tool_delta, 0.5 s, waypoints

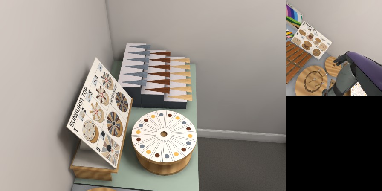R 104 643 163, 2 100 -1, -98 2 21, 84, tips 15 -2 122, 23 97 121, 6 97 123, -8 32 78, -19 32 71. Base. Camera 1109, -3 69 72, 100 4 0

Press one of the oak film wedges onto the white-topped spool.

R358508556513504551465t500517500i500483502m500478500r500500500l500501500 B500500500
